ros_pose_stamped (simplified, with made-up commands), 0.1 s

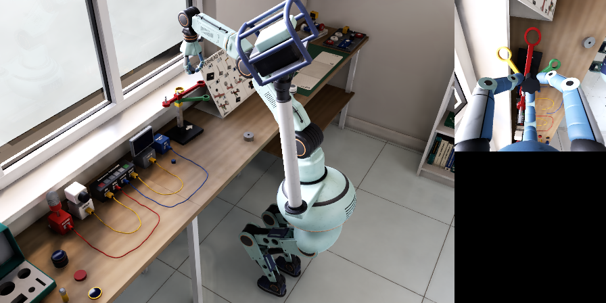R 571 -53 326, 3 -2 -100, -91 41 -4, 25, tips 0 -21 145, 18 10 145, -18 10 146. Base. Camera -567 1359 1309, 43 -65 -63, -83 -55 0
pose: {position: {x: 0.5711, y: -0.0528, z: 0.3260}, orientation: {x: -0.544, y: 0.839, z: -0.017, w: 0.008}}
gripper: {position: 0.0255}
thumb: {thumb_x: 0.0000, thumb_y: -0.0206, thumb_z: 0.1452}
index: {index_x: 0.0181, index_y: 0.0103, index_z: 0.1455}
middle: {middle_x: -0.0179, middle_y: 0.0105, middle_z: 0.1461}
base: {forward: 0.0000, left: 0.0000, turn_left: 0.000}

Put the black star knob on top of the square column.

pose: {position: {x: 0.5706, y: -0.0538, z: 0.3263}, orientation: {x: -0.544, y: 0.839, z: -0.016, w: 0.009}}
gripper: {position: 0.0106}
thumb: {thumb_x: -0.0010, thumb_y: 0.0014, thumb_z: 0.1332}
index: {index_x: -0.0127, index_y: -0.0041, index_z: 0.1255}
middle: {middle_x: 0.0141, middle_y: -0.0076, middle_z: 0.1212}
base: {forward: 0.0016, left: 0.0206, turn_left: 0.000}
